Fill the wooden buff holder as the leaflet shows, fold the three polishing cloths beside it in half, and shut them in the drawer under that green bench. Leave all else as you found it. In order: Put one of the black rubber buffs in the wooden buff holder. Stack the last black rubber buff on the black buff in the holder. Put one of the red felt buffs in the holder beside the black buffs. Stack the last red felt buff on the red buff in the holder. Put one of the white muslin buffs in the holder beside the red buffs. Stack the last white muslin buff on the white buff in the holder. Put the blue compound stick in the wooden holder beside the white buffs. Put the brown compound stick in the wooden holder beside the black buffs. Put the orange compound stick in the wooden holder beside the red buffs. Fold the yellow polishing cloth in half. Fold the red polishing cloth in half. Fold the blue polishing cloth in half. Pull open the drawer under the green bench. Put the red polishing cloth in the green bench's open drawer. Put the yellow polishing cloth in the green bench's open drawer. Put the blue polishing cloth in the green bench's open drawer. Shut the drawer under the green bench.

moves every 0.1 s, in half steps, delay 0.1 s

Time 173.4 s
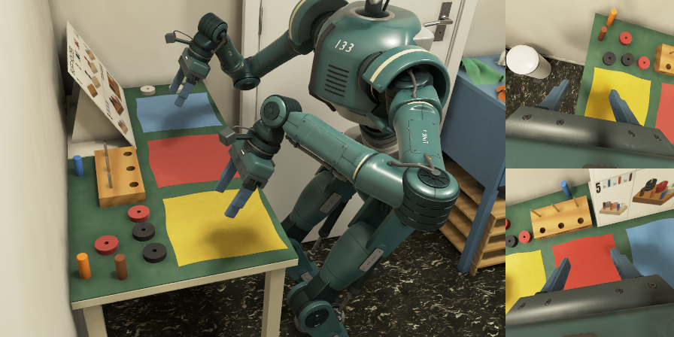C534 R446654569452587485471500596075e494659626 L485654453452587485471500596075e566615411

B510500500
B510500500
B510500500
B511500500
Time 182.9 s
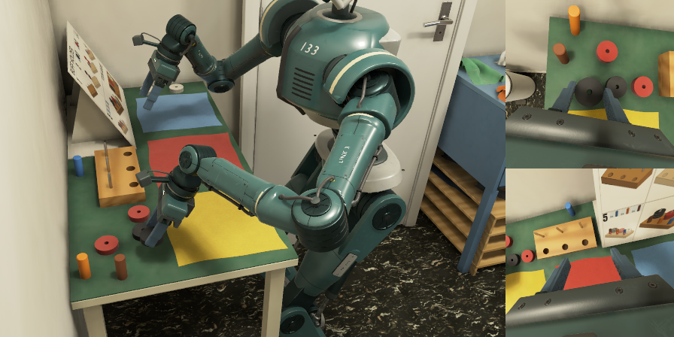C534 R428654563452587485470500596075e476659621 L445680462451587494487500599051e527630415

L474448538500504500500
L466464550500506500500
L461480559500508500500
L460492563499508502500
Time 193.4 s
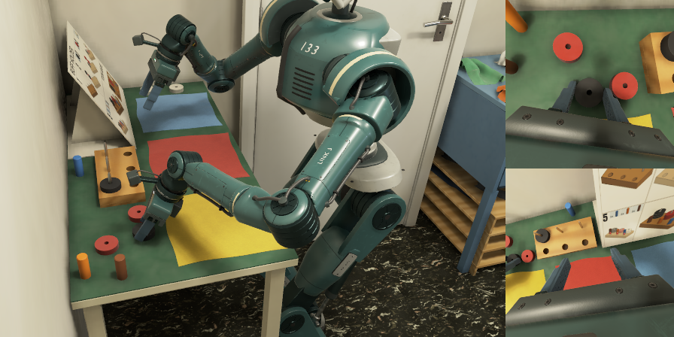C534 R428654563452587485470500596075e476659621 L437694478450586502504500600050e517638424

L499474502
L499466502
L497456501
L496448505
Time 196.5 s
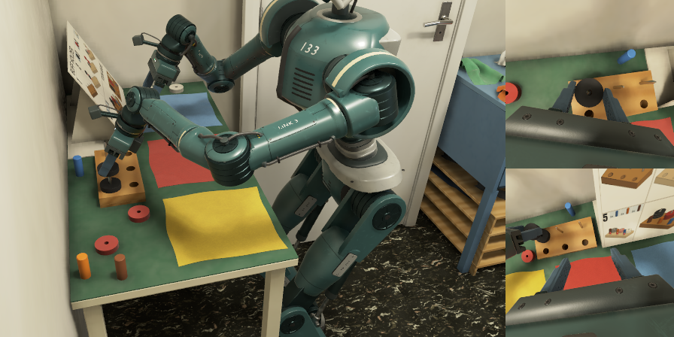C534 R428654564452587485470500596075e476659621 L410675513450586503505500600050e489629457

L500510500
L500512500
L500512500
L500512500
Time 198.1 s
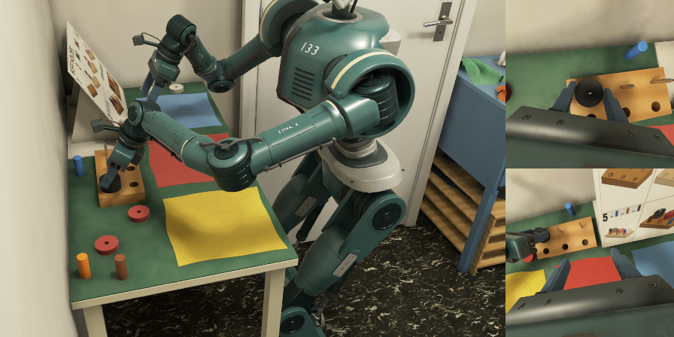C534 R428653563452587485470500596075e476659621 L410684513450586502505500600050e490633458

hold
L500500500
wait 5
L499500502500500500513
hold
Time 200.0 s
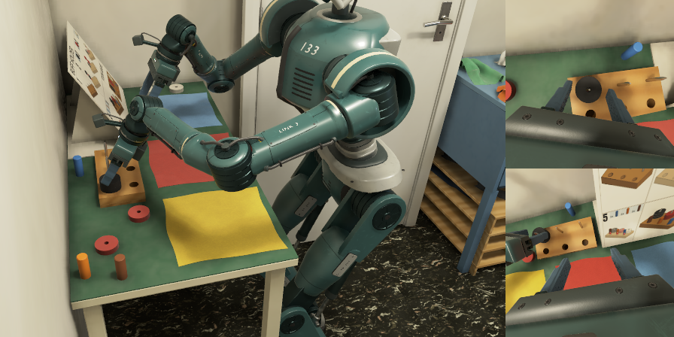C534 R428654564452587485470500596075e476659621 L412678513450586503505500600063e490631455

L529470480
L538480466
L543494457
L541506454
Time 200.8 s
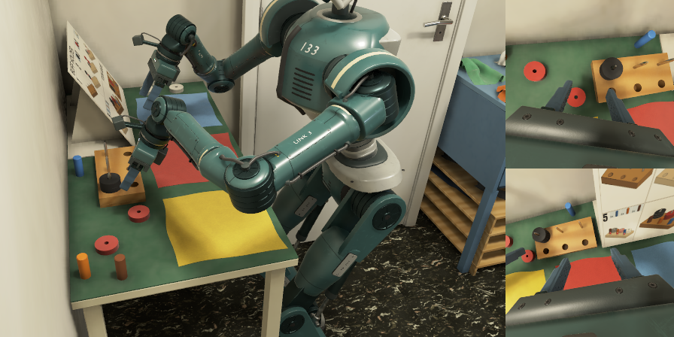C534 R428654564452587485470500596075e476659621 L428675497450586503505500600063e502632435

L517550480
L507558492
L501554498
L500546500
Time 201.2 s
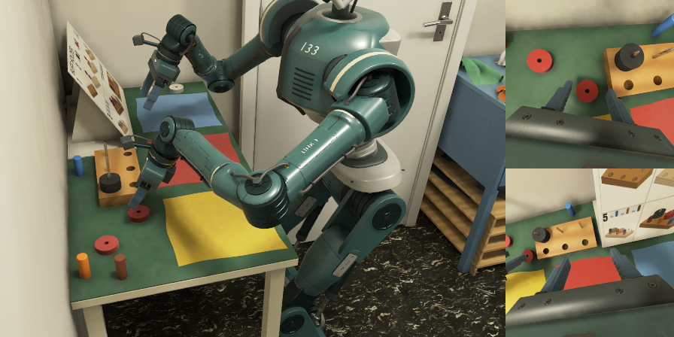C534 R428654564452587485470500596075e476659621 L431686494450587503505500600063e506637434

L502536501
L502528501
L499520502
L497512501
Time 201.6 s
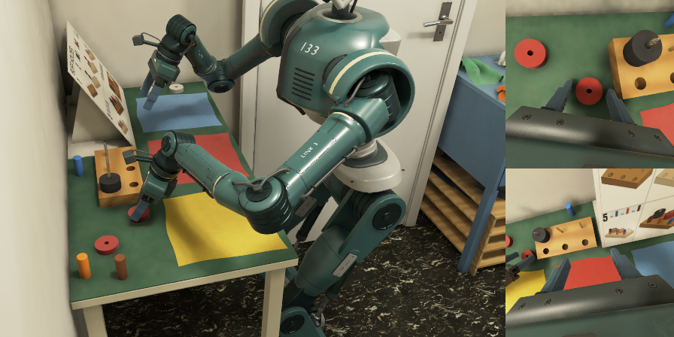C534 R428654563452587485470500596075e476659621 L432693494450587503505500600063e506640435

L500506500
hold
hold
hold
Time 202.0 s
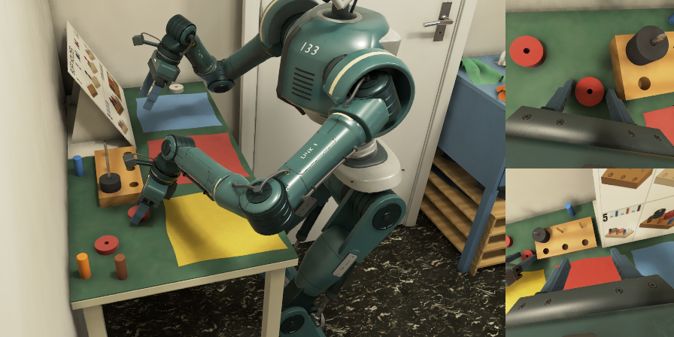C534 R428654563452587485470500596075e476659621 L431695494450587503505500600063e507640435

L500500500500500500496
hold
L500500500500500500496
hold
L500500500500500500496
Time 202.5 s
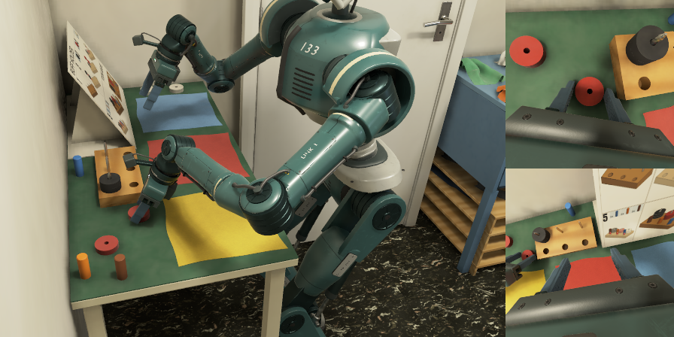C534 R428654563452587485470500596075e476659621 L431695494450586503505500600055e507640435

hold
L500500500500500500496
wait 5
L500492500
L499484502
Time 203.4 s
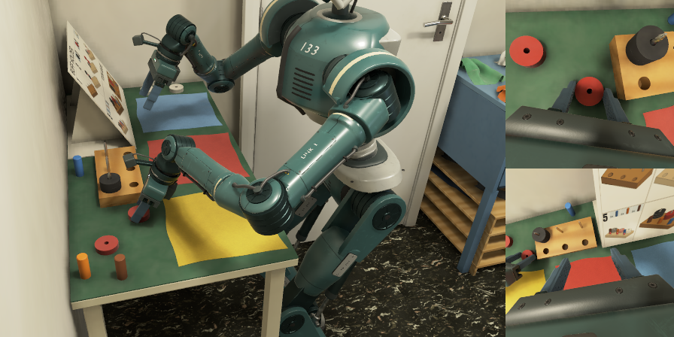C534 R428654563452587485470500596075e476659621 L432694494450587503505500600051e507640435

L497474501
L497464503
L497454503
L496448505e486470498
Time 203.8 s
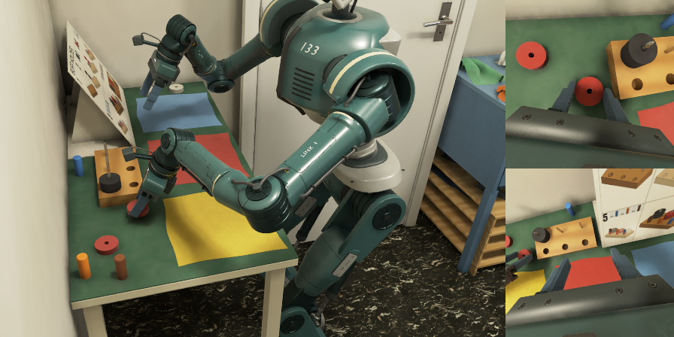C534 R428654563452587485470500596075e476659621 L431688494450586503505500600051e505637434

L490440512
L485438522
L476450537498502499500
L466464548498504499500
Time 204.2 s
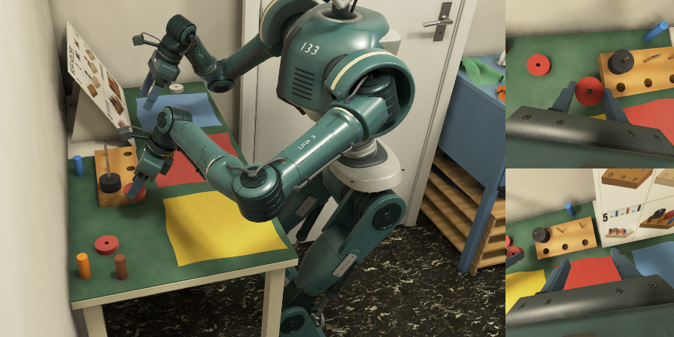C534 R428654563452587485470500596075e476659621 L429675498450586503505500600051e500631438

L459480557500506500500
L456492560
L456498562500504500500
L456500562500506500500
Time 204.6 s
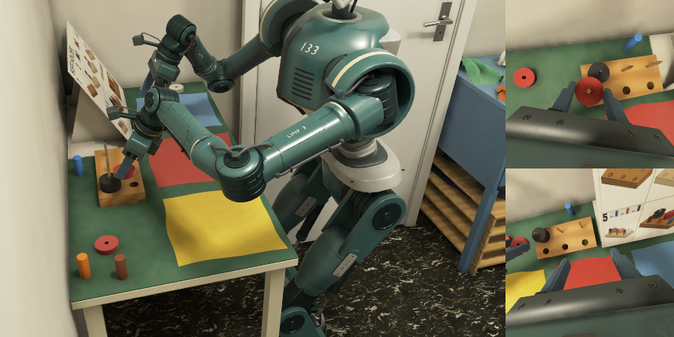C534 R428654563452587485470500596075e476659621 L420672510451587504508500600051e491629451

L458502562501506503500
L459502558501506503500
L463502551
L468504542
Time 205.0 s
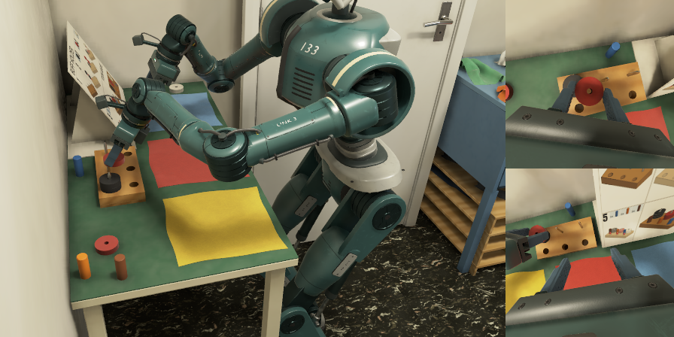C534 R428654564452587485470500596075e476659621 L411672523451587506513500599051e486628464

L474506536
L482506526
L488506519
L492504512
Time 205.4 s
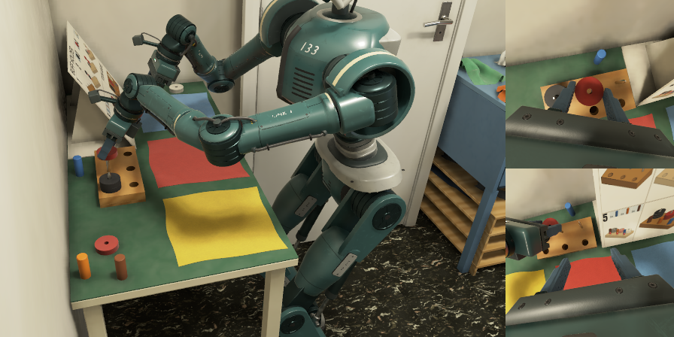C534 R428654564452587485470500596075e476659621 L406673530450587506513500599051e485627473

L496502505
hold
L500500500
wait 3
L500502500
L501504498
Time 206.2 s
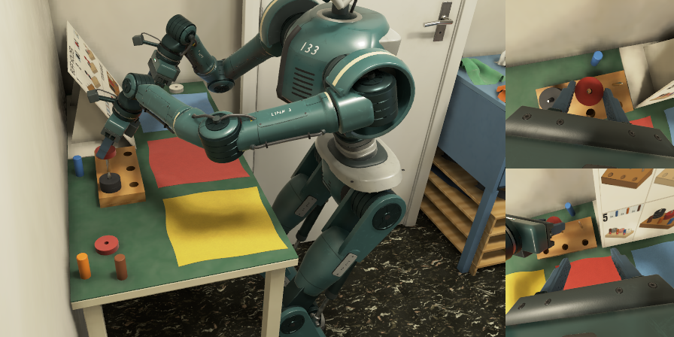C534 R428654563452587485470500596075e476659621 L405674531450587507513500599051e485627474

L503506499
L503506499
L500508500
L500510500
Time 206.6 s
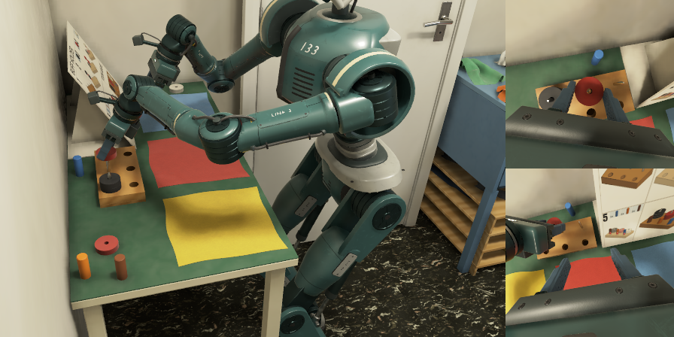C534 R428654563452587485470500596075e476659621 L405675531450587507513500599051e485628474

L500510500
L500510500
L500512500
L500512500
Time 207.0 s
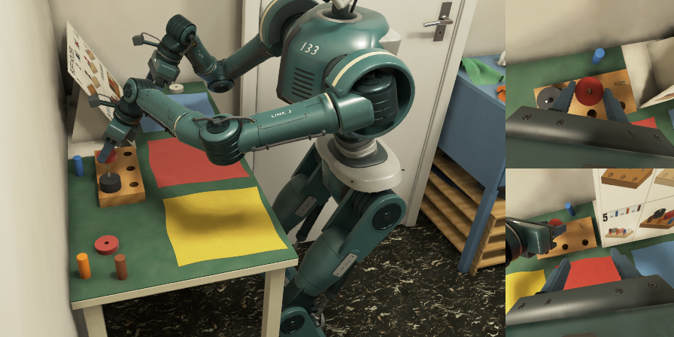C534 R428654563452587485470500596075e476659621 L405677531450587507513500599051e485629474

L500512500
L500512500
L502512501
L500512500
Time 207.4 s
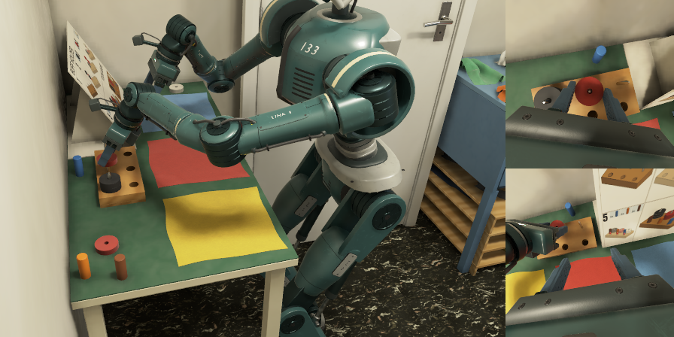C534 R428654564452587485470500596075e476659621 L405680531450587506513500599051e485630474

L500512500
L500510500
L500510500
L500512500
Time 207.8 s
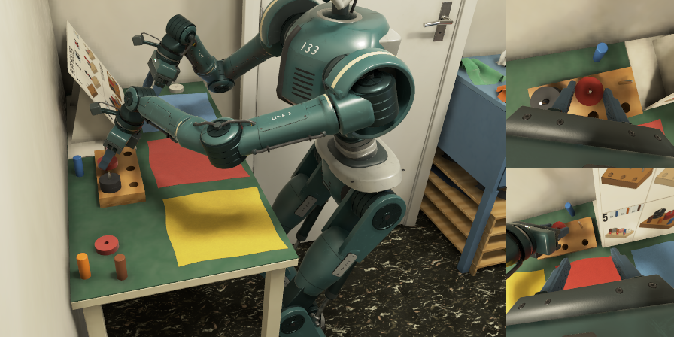C534 R428654564452587485470500596075e476659621 L405683531450587506513500599051e486631475

L500512500
L501512498
L501512498
L500512500
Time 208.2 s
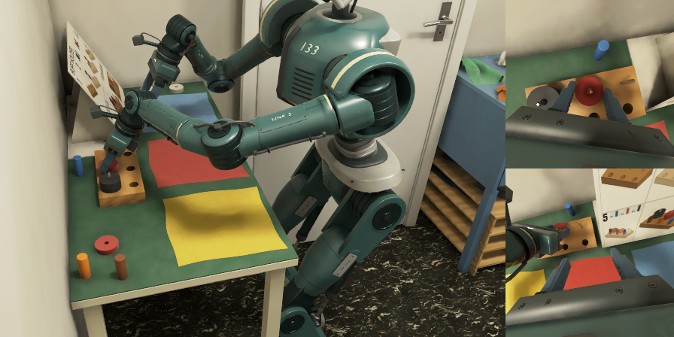C534 R428654564452587485470500596075e476659621 L405685531450587507513500599051e486632475

L500510500
L500508500
L500506500
L500506500
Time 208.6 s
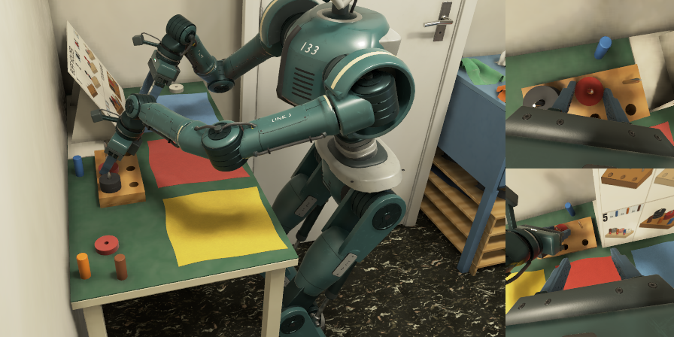C534 R428653563452587485470500596075e476659621 L405687531450586507513500599051e486633475

hold
L500500500
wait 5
L500500500500500500510
L500500500500500500509
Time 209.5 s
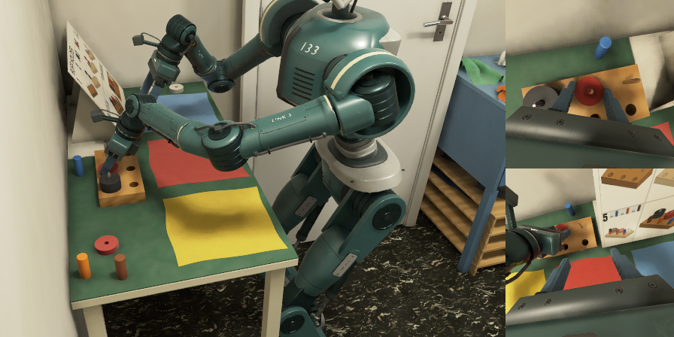C534 R428654564452587485470500596075e476659621 L405687531450587506513500599051e486633475

hold
hold
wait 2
L502494501
L504484499
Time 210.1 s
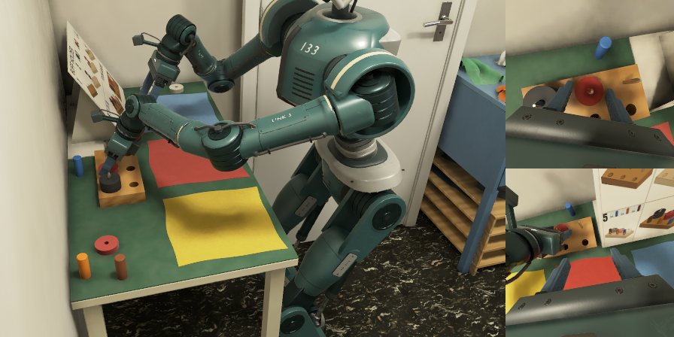C534 R428654563452587485470500596075e476659621 L405687531450587506513500599060e486633475

L505472497
L507464498
L508456500
L510452495
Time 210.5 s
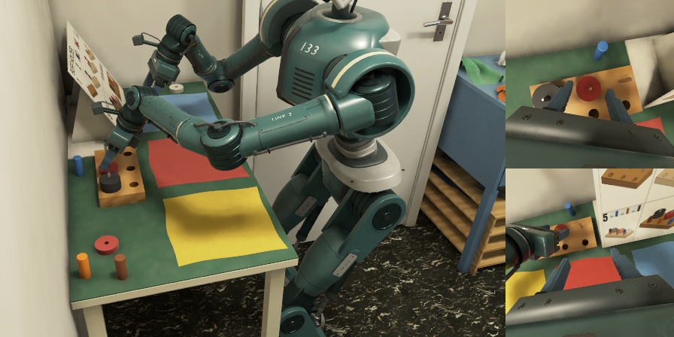C534 R428654563452587485470500596075e476659621 L407679530450586507513500599060e486630472

L512448476498496499500
L514456456501494498503
L511474438501490498500
L510492428500488500500
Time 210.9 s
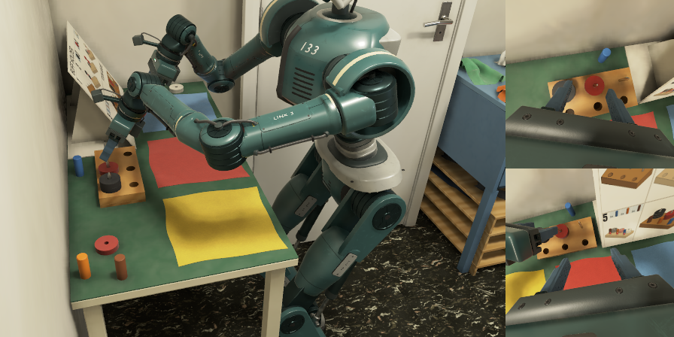C534 R428654563452587485470500596075e476659621 L410670522450587504508500600063e486627464

L507500423500486500500
L507502423500486500503
L507502423500488500500
L509504423498488499500
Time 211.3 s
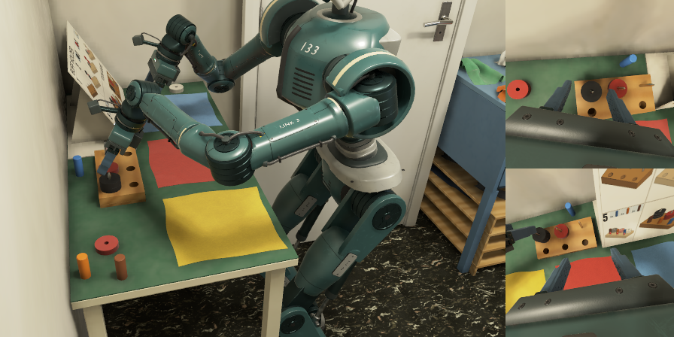C534 R428654564452587485470500596075e476659621 L411670505450586500499500600066e490627452

L511508424499488497500
L511512424501488498500
L513512424500490500500
L512512426500490500500
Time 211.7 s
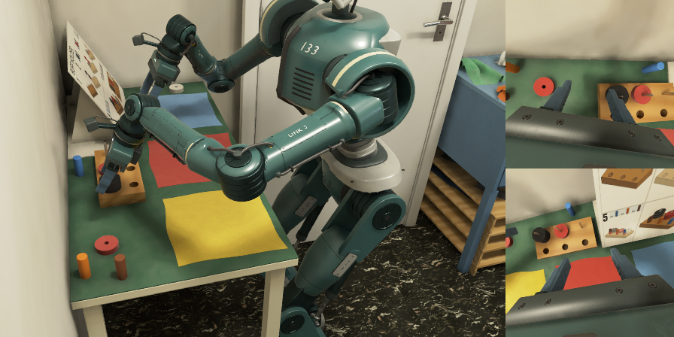C534 R428654563452587485470500596075e476659621 L414672489450587495490500600066e496628441

L513514424500490500500
L513514424500490500500
L512516426500488500500
L512522433500490500500
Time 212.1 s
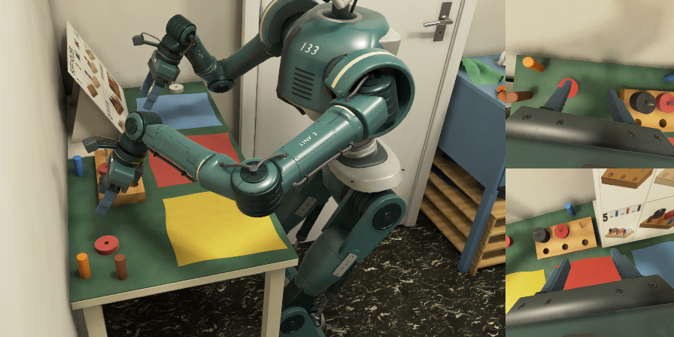C534 R428654563452587485470500596075e476659621 L417675473451587491482500598066e503629432

L512542449498492499500
L506558468
L502560486
L501554496
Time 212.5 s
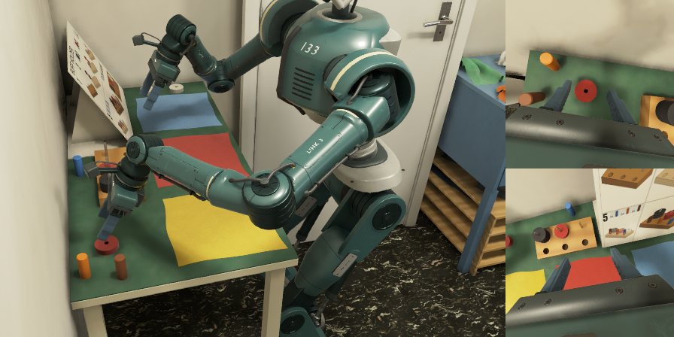C534 R428654564452587485470500596075e476659621 L418686465452587489479501598066e508634430

L500544500
L500534500
L500524500
L500516500
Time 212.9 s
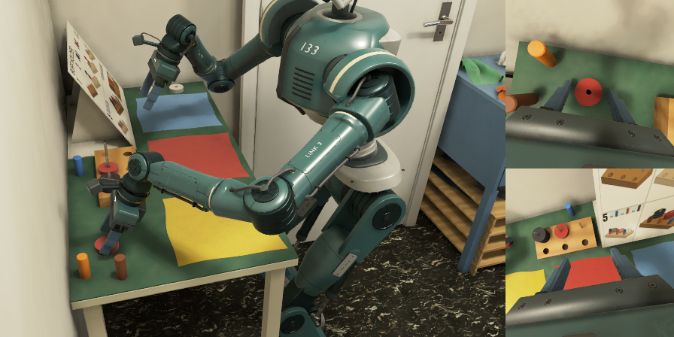C534 R428654563452587485470500596075e476659621 L419694465452587489479501598066e508637431

L499508502502500501500
hold
hold
hold
L500500500500500500496
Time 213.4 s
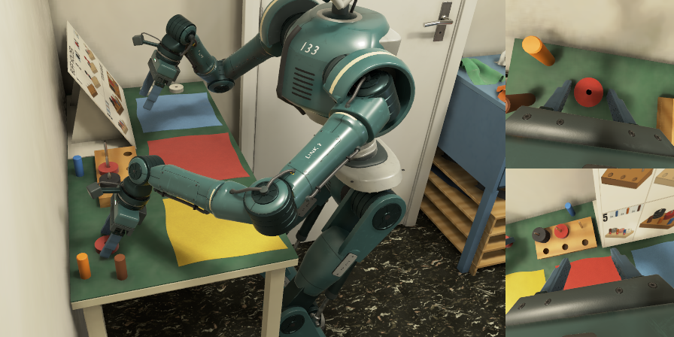C534 R428654563452587485470500596075e476659621 L418695465451587490479500598066e508638432

hold
hold
L502500501500500500496
hold
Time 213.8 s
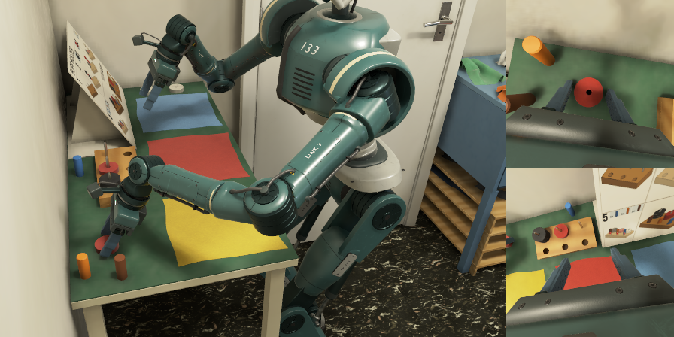C534 R428654563452587485470500596075e476659621 L418695465451587490479500598058e508638432

L501500498500500500496
hold
L500500500500500500496
hold
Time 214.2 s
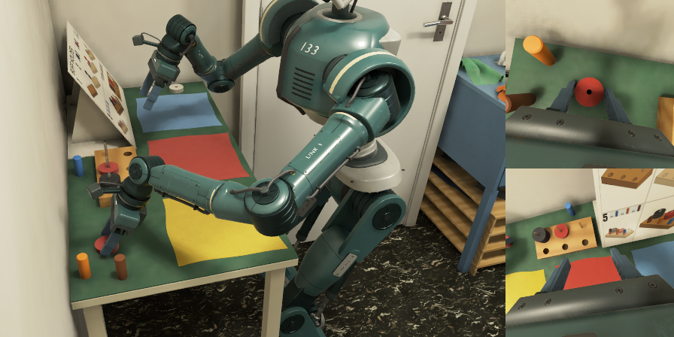C534 R428654563452587485470500596075e476659621 L419695465451587490479500598051e508638431

L499500502500500500496
hold
hold
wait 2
L500492500
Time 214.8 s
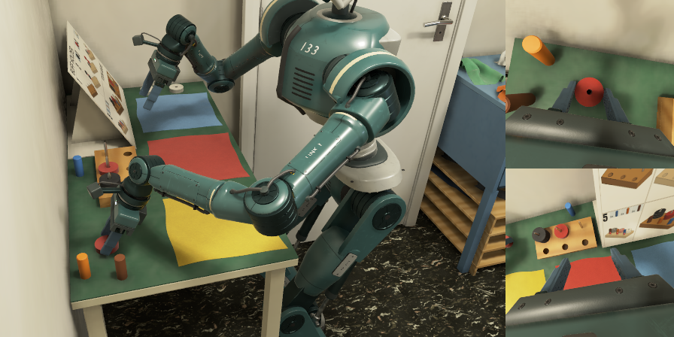C534 R428654563452587485470500596075e476659621 L419695465451587490479500598051e508638432

L500482500
L499470502
L499464504
L499452504
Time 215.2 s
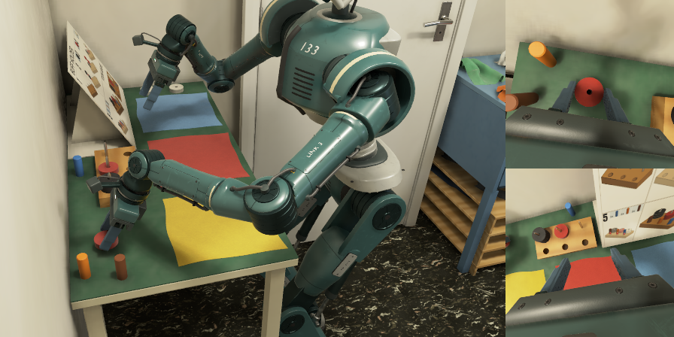C534 R428654563452587485470500596075e476659621 L418689465451587490479500598051e508635431

L498446508
L497438518
L494436532498502499500
L490450551498508499500
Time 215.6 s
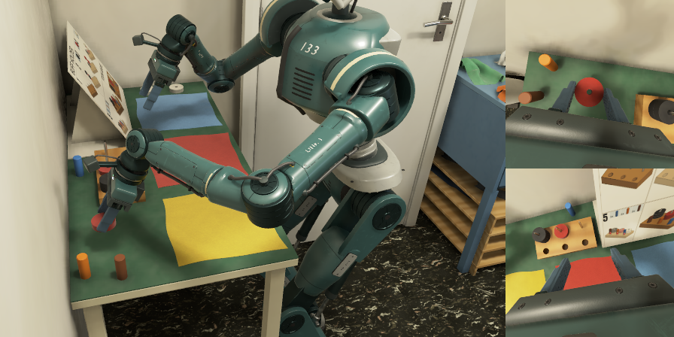C534 R428654563452587485470500596075e476659621 L418676469451587490479500598051e505630431

L486468565500512500500e466478529
L483484574500514500500e465488537
L485494577500516500500
L484502579500516500500
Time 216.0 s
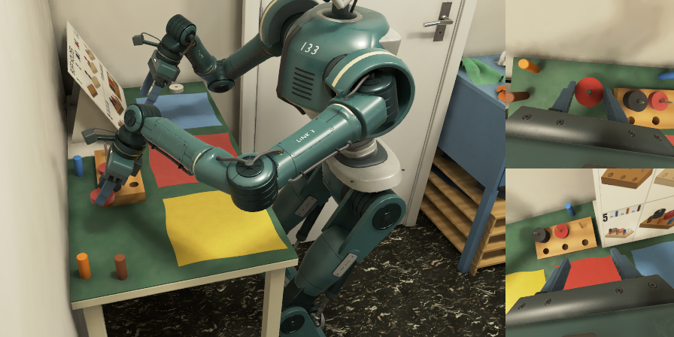C534 R428654564452587485470500596075e476659621 L414672485451587494489500599051e498628439

L484500579500514500500
L485500577500514500500
L484500579502514501500
L484500579502514501500
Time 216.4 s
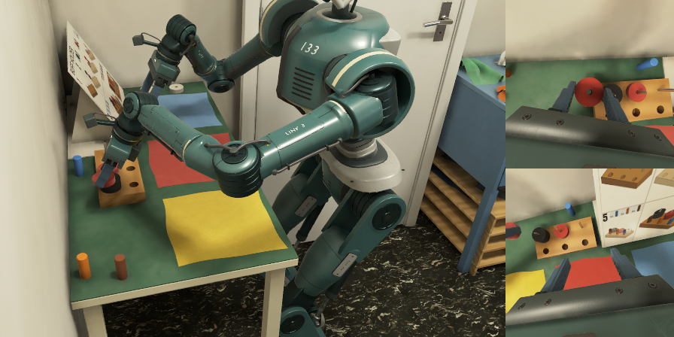C534 R428654564452587485470500596075e476659621 L411672502451587500500500600051e492628450

L484500579499514502500
L486500577499514502500
L486500577500516500500
L486502567
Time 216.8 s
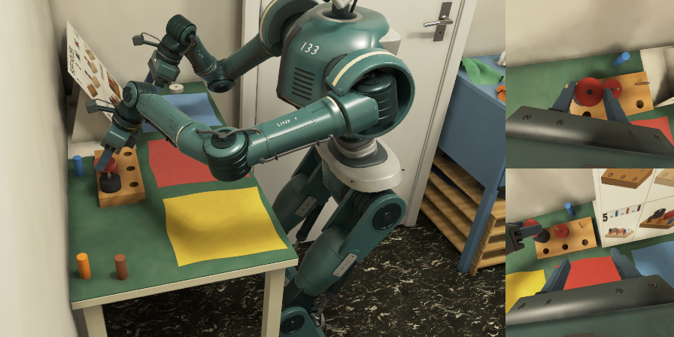C534 R428654563452587485470500596075e476659621 L407672518451587505511501599051e487627462

L489504557500504500500
L491506543
L494506534
L495506524
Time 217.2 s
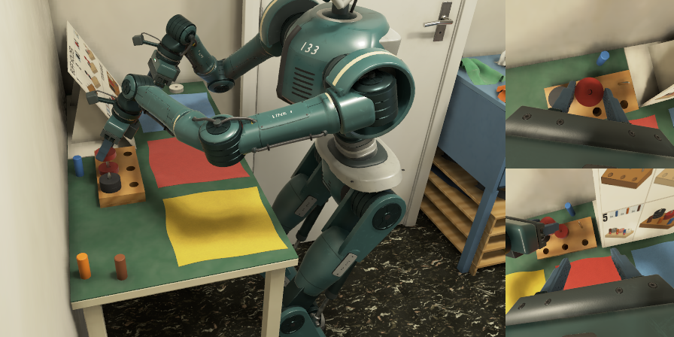C534 R428654564452587485470500596075e476659621 L405673528451587506513501599051e485627472

L497506516
hold
L501500503
hold
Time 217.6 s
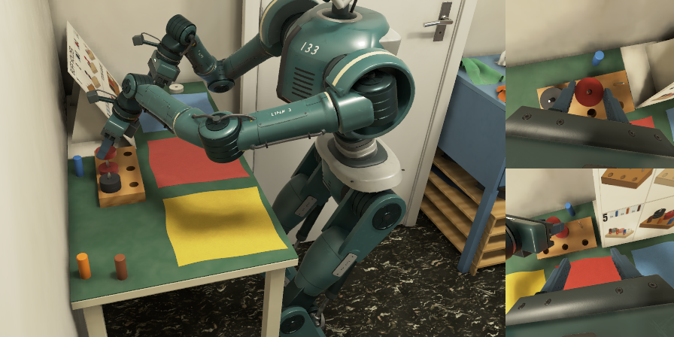C534 R428654563452587485470500596075e476659621 L405674531451587506513501599051e485627474

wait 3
L500502500
L500504500
L499506502
L499508502
